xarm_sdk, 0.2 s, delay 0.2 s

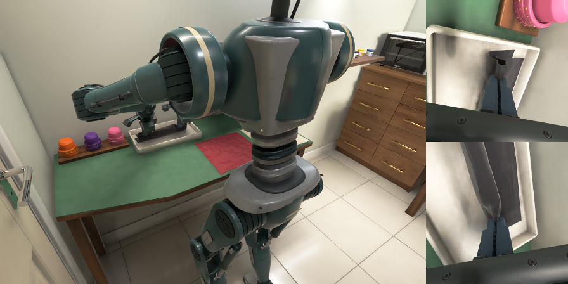R 571 12 797, 46 -1 -89, 89 -4 46, 2. L 575 190 802, 47 0 -88, 88 -3 47, 2. Base. Camera -383 434 1374, 70 -46 -55, -54 -84 2
right.set_servo_cartesian([571.1, 11.8, 797.0, 152.8, -0.4, 87.4])
right.set_gripper_position(17)
left.set_servo_cartesian([575.4, 190.2, 802.1, 152.0, -0.7, 88.2])
left.set_gripper_position(17)
base.move(0.0, 0.0, 0.0)

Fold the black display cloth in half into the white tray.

right.set_servo_cartesian([551.6, 12.2, 783.2, 152.8, -0.4, 87.4])
right.set_gripper_position(23)
left.set_servo_cartesian([556.4, 191.9, 788.5, 152.0, -0.7, 88.2])
left.set_gripper_position(23)
